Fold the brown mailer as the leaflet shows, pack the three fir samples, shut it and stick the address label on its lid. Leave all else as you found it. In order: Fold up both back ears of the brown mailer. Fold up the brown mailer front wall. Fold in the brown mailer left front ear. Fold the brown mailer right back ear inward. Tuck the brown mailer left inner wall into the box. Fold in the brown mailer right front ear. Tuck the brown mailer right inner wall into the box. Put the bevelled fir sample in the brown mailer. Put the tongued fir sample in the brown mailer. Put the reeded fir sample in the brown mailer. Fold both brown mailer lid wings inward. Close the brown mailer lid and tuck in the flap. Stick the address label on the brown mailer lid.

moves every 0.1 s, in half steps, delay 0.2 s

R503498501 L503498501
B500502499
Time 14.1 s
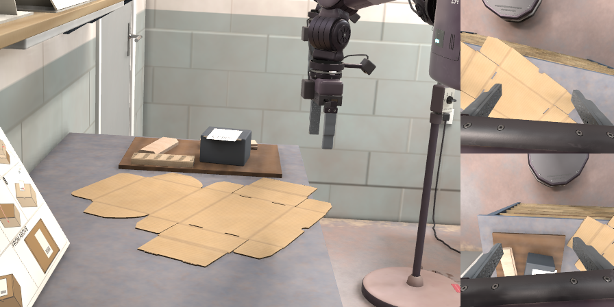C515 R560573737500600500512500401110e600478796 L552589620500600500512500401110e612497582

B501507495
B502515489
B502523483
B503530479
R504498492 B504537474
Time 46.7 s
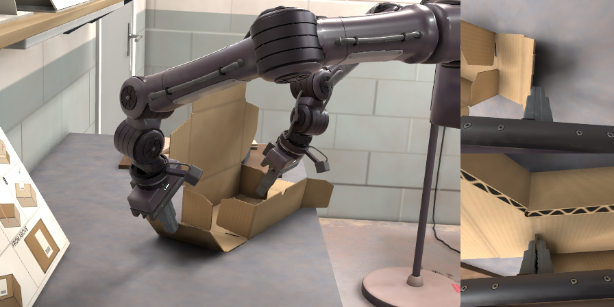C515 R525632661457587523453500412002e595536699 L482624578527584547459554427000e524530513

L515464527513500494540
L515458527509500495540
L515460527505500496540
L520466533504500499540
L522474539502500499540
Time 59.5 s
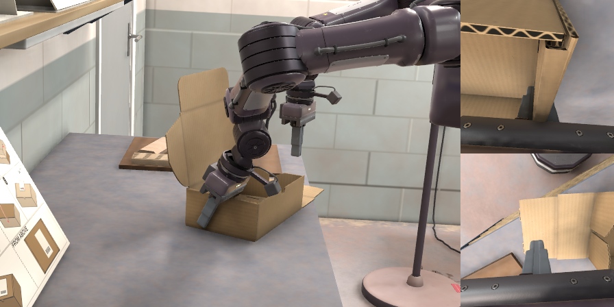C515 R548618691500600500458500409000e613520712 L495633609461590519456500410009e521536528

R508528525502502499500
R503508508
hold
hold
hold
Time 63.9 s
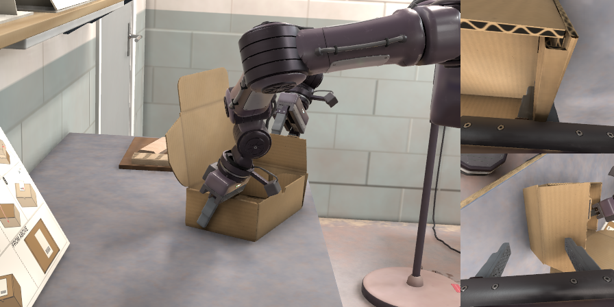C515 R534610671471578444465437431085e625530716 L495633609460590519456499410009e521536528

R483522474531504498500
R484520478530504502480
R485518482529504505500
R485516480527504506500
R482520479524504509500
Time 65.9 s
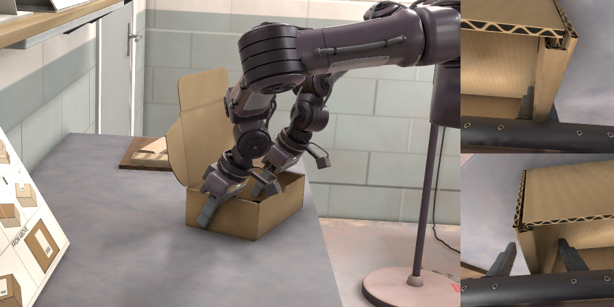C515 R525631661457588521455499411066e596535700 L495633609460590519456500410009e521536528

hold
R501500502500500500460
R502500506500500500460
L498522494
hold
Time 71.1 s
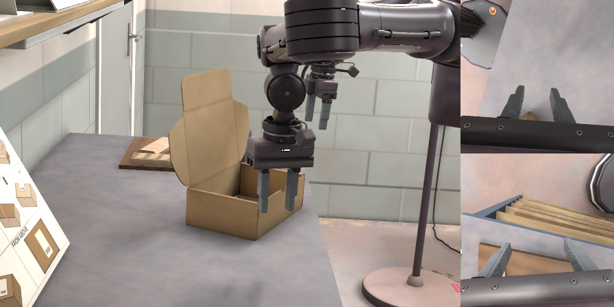C515 R565609750495600500534501406082e631516717 L528609566500600500405500468040e535520495

R508498512
hold
hold
hold
hold
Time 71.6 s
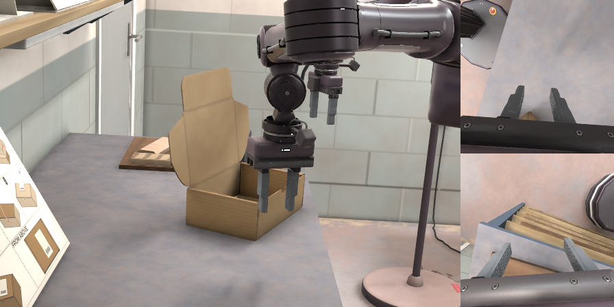C515 R569609760500600499543499410082e625517716 L528609566500600500405500468040e535520495

hold
R503498495
hold
hold
hold
R501494497e493492498 L501496497
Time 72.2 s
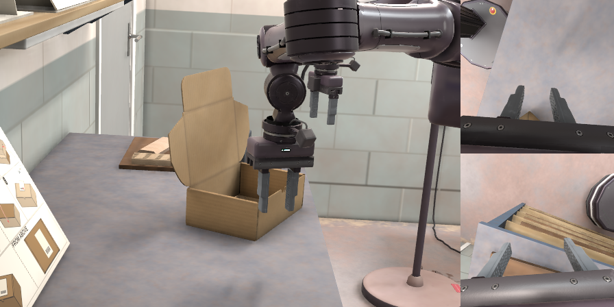C515 R569609760500600500543499410082e625517716 L528609566500600500405500468040e535520495

R501482497e491480497 L501482497e497482505
R503466497e493470498 L501466497e497468503
R503452497e493460498 L501454497e497460503
R503448497e493456498 L503450497e497456503
R501452497e491458499 L501452497e496454506
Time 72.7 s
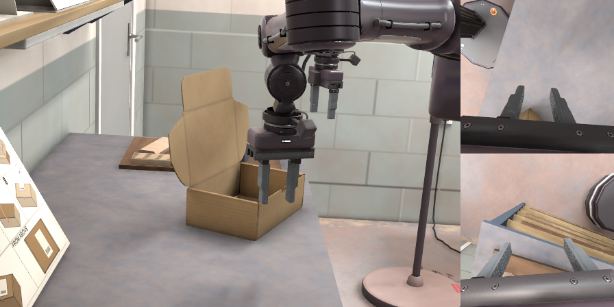C515 R569602760500600500543500410082e626510716 L528602566500600500405500468040e535514495

R501462497e489462498 L499462498e494456506
R501478497e489474498 L500478500e494470508
hold
hold
hold
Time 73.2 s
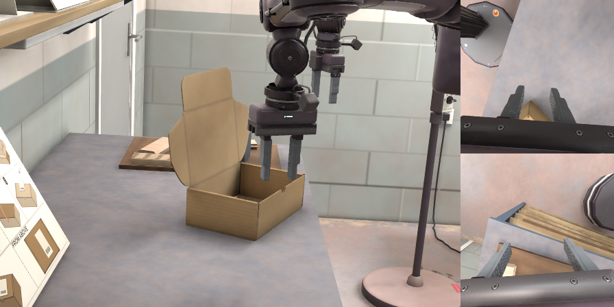C515 R569594760500600500543499410082e625501716 L528594566500600500405500468040e535505496

L503498497
hold
B500498502
B501493509
B501485518
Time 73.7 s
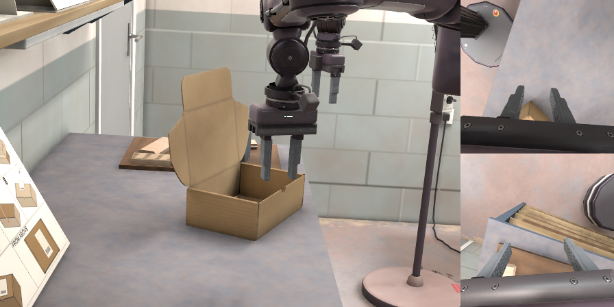C515 R569594760500600500543499410082e625501716 L528594566500600500405500468040e535505495

B502476527
B503469536
B504462544
B505456551
B506451557
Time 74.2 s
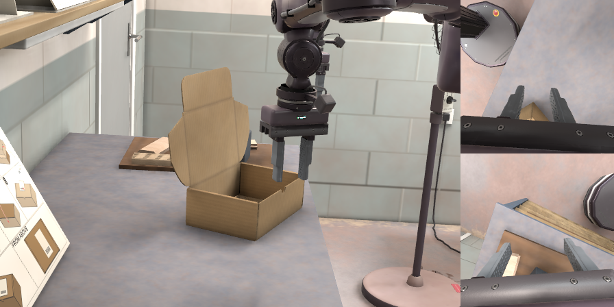C515 R556594763500600500551500414082e618501724 L535594566500600500409500458040e546505497

B506446563
B507443567
B508441570
B508440571
B508439571
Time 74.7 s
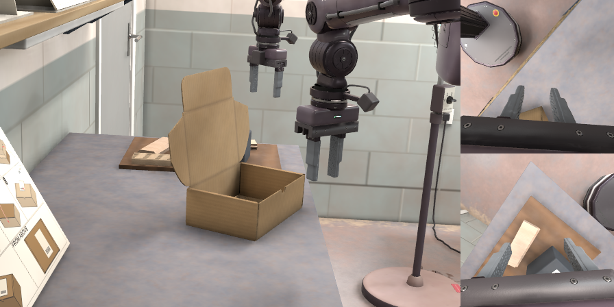C515 R521594769500600500572500430082e589501747 L552594573500600500423500436040e582505509

B508440570
B507443568
B507446564
B506449559
B505454554
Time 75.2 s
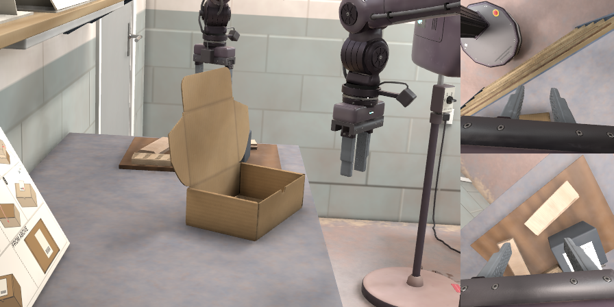C515 R489594765501600500586499450082e563501759 L565594582500600500440500420040e607505525

B504460547
B504467539
B503474531
B501482522
B500490512
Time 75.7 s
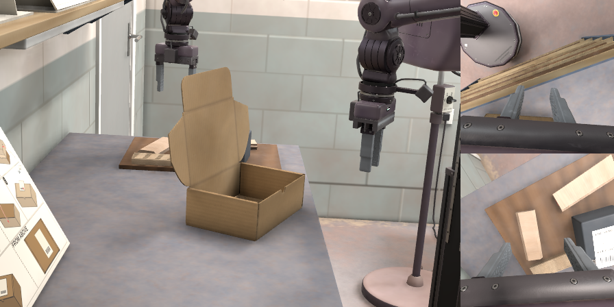C515 R465594758501600500594499466082e537501765 L573594591500600500456500410040e627505544

hold
hold
hold
hold
hold
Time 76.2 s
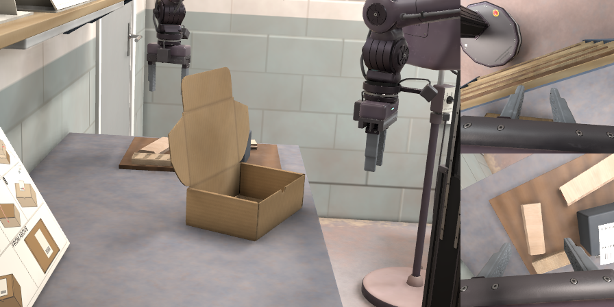C515 R462594755500600500595500469082e532501766 L575594592500600500459500409040e631505549

hold
hold
hold
hold
R500522494
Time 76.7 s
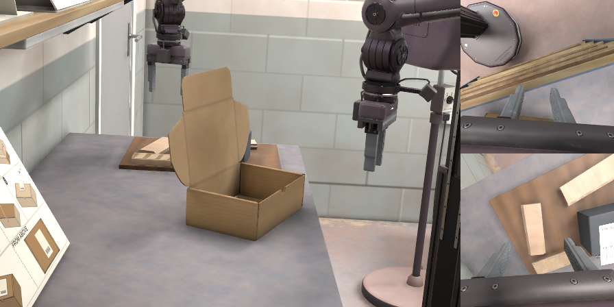C515 R461594755501600500595499469082e532501766 L575594593500600500459500409040e630505549

R494550487500498500500
R490572482
R487584481501498502500
R489590480501498502500
R490588482501498502500
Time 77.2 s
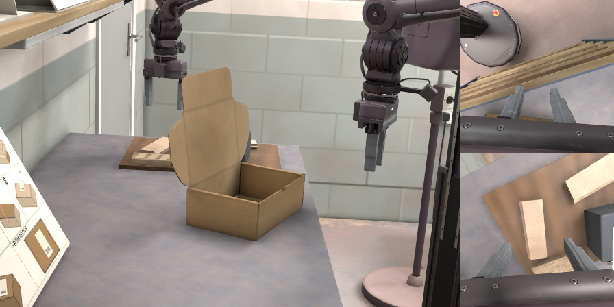C515 R459606752501600500595499470082e529507761 L575594592500600500459500409040e630505549

R496580487499498503500
R500570494
R502552499
R504536499
R504518501
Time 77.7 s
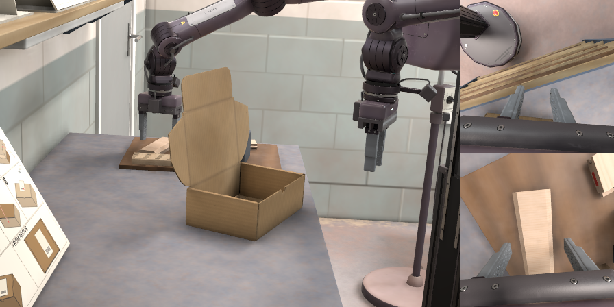C515 R457629749500600500596500471082e526523748 L575594592500600500459500409040e631505549

hold
hold
R506496500500500500493
R506496500
hold
hold
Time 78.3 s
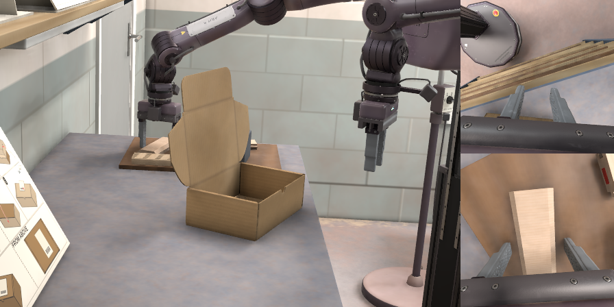C515 R457633749500600499596500471082e526529743 L575594592500600500459500409040e631505549

R504496501501500502493
hold
R506496500500500500493
hold
R506498498500500500493
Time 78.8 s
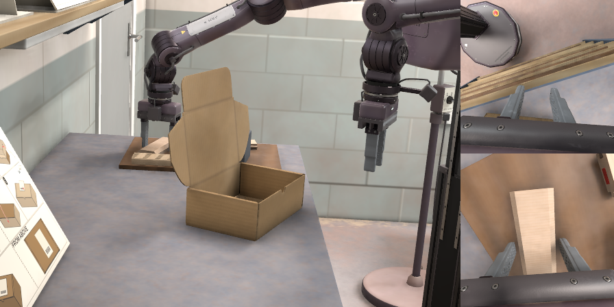C515 R457632749499600500596501471068e526528744 L575594592500600500459500409040e631505549

hold
R506498500500500500493
R506498500
R506498500500500500493
R506498500500500500504
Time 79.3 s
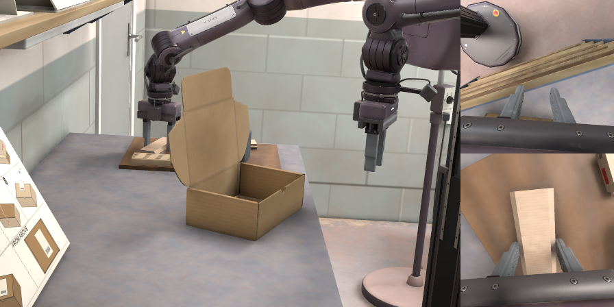C515 R457632749500600500596500472055e526528744 L575594592500600500459500409040e631505549

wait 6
R506470500
R506438500
R505410503500502500500
R512400498
R535410484499504498500
R561434467499504498500
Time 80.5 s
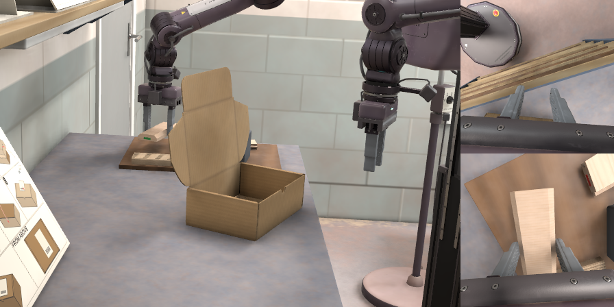C515 R457618749499600500596501471055e526519752 L575594593500600500459500409040e631505549

R580464454500504500500
R590488447500504500500
R595498445
R597498442499502498500
R597498442499504498500e518496523
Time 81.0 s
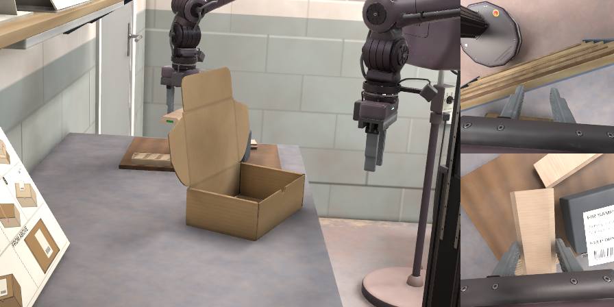C515 R475607739499600500595501467055e534508771 L575594593500600500459500409040e631505549

R597500442499504498500e511496515
R595500445500504500500e508504512
R595498445e504506507
R595500445499502498500e497504499
R595500443499504498500e488502489
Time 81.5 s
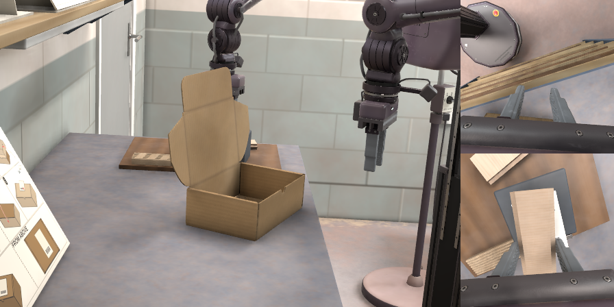C515 R501607723499600501593501464055e540508778 L575594592500600500459500409040e630505549

R595498443499504498500e483502480
R595498445
R593500445500504500500
R592500442
R582498430500504500500
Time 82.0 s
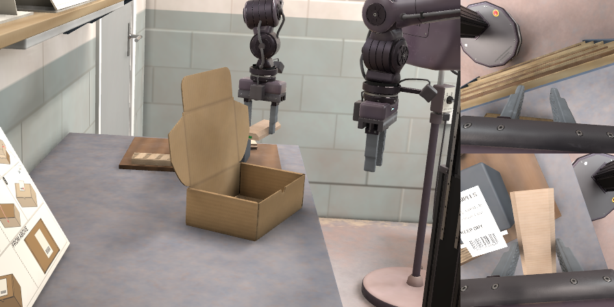C515 R527607708500600500592500462055e538509776 L575594592500600500459500409040e630505549

R566498419499504498500e450506407
R538500405499504498500e448494391
R512500397500504500500e456488382
R486500395498504501500e473494389
R470500398498504501500e484498402
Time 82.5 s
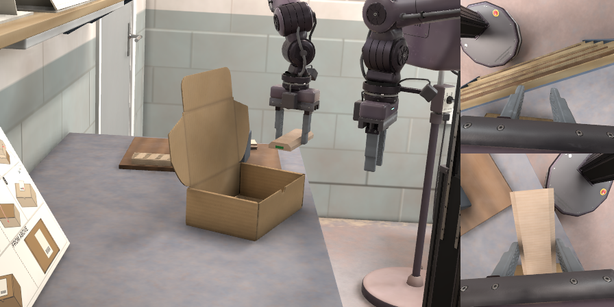C515 R543607683500600501591501458055e524510747 L575594592500600500459500409040e630505549

R463500403
R459498404498502501500
R456498407
R452498407
R450500407
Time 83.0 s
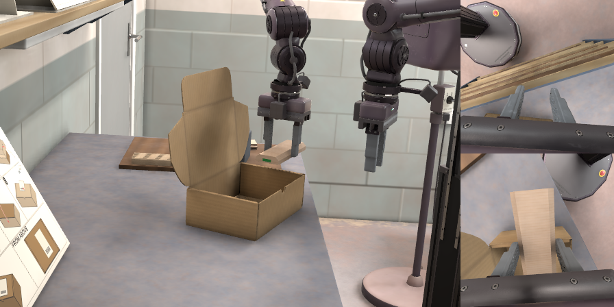C515 R533607655500600500589500455055e522511722 L575594592500600500459500409040e630505549

R450504409e521500406
R457522424e526510413
R466542442
R482566472
R494580496
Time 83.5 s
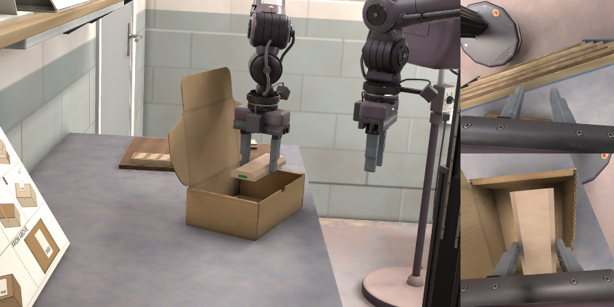C515 R522611633500600500590500455055e527512703 L575594592500600500459500409040e630505549

R500580506
R502570506
R501554504
R503536503
R501516504
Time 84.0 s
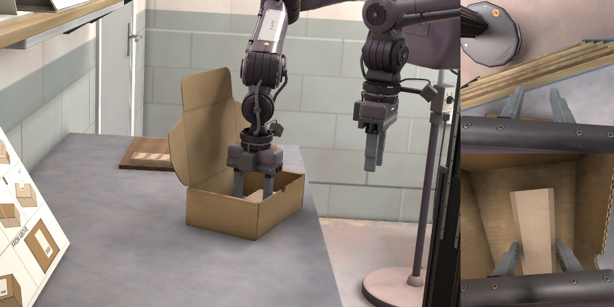C515 R520631631500600500590500455055e532524695 L575594592500600500459500409040e630505549

hold
hold
hold
R501500504500500500521
hold
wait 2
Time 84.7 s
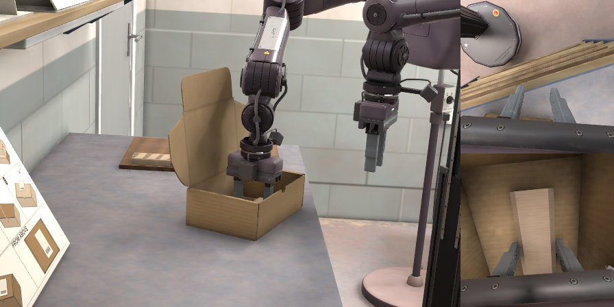C515 R520635631500600500590500456055e534528694 L575594592500600500459500409040e630505549

hold
hold
R501492504
R501464504
R501434504
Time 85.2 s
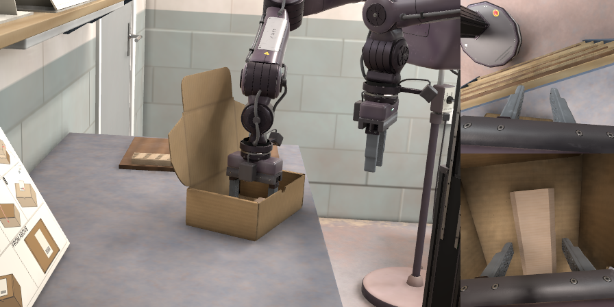C515 R520635631500600500590500456076e534528694 L575594592500600500459500409040e630505549

R501408502
R504398507500502500500
R517414532500506500500e475452540
R532440563500512500500e472450562
R544468586501516497500e476468578
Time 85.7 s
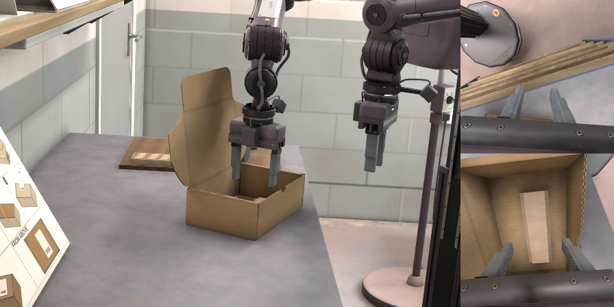C515 R520614632499600500589501454076e529518699 L575594592500600500459500409040e630505549

R551488601501520497500e479486583
R554498604500520500500
R553498602500520500500
R553496600501520497500
R552496603501520497500
